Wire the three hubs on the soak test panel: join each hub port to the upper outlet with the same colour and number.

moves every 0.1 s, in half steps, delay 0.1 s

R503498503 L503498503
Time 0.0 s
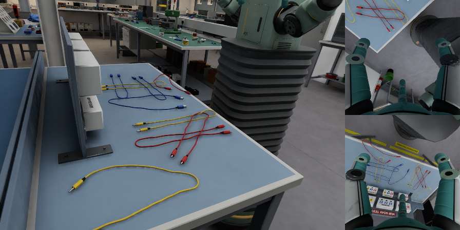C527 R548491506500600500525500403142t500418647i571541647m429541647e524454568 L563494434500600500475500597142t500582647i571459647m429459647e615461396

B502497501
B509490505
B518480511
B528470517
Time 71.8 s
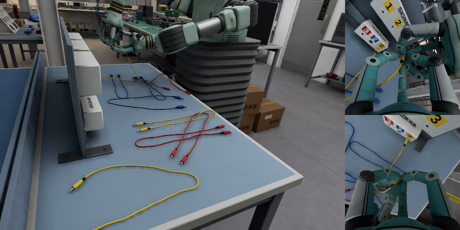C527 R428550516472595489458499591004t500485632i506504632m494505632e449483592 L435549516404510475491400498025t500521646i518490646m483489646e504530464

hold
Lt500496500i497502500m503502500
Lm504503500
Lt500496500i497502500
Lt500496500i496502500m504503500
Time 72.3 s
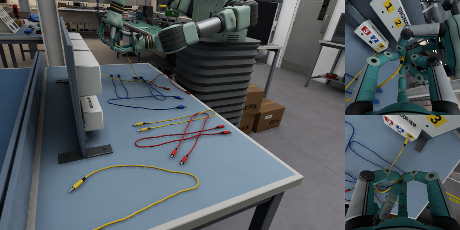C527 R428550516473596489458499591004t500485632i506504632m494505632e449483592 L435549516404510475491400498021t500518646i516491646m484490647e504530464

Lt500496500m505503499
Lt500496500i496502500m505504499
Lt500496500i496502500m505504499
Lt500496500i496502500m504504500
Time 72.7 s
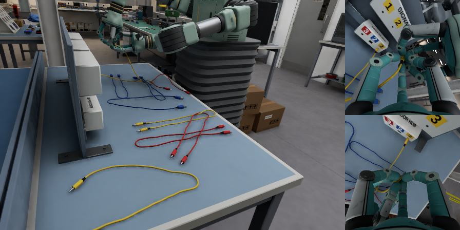C527 R428550516473596489458499591004t500485632i506504632m494505632e449483592 L435549516404510475491400498012t500513646i512493646m488491647e504530464

Li496503500m504504500
Lt500501500i501500500m504504500
Lm505505499
Lt500494497i492505496m507505496
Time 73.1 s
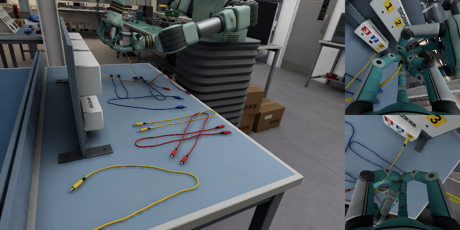C527 R428550516472596489458498591004t500485632i506504632m494505632e449483592 L435549516404510475491400498007t500512647i510494647m491493648e504530464

Lt500489495i486508493m511508492
L502496501t500488495i486508492m512509491
Lm512509491
Lt500490495
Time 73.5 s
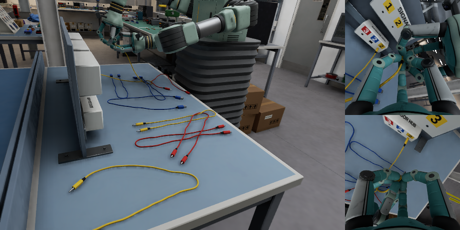C527 R428550516473596489458499591004t500485632i506504632m494505632e449483592 L435549516404510475491400498004t500510646i509494647m493494647e504530464

hold
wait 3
Rt500503499i498497498m502496498
Rt500499500i499500500m501500500
Rt500498500i501501500m499501500
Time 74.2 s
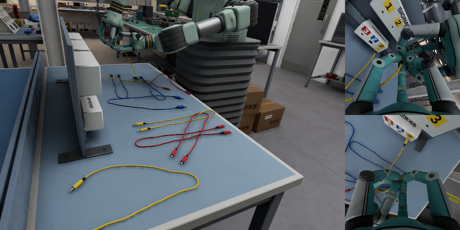C527 R428550516473596489458499591004t500485632i506504633m493505632e449483592 L435549516404510475491400498004t500510646i509494647m493494647e504530464

Rt500497500i502501500m497501500
Rt500496500i504502500m496502500
Rt500493500i510506500m490505500
Rt500496500i510505499m488506500
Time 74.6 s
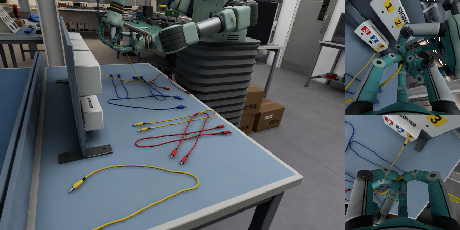C527 R428550516473596489458499591011t500481632i509506633m491507632e449483592 L435549516404510475491400498004t500510646i509494647m493494647e504530464

Rt500499500m488505500
Rm490503501 Li487507492m511509493
hold
hold
